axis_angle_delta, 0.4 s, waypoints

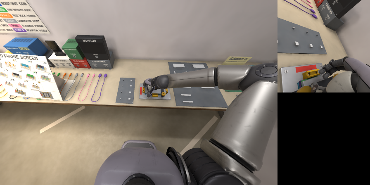R 485 -44 65, 0 0 -100, 83 55 0, 25, tips 20 29 102, 20 66 105, 6 66 105, -9 34 55. Base. Head 2 58. Camera 122 3 597, 53 2 -85, 4 -100 0

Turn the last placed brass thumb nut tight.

position: -1.8 0.1 -0.2; rotation: -0.52 0.34 0.79 0.2; gripper: 4.7; thumb: -1.6 -2.3 0.2; index: 0.0 0.0 0.0; middle: 0.0 0.0 0.0; ring: 0.0 0.0 0.0
base: 0.0 0.0 0.0
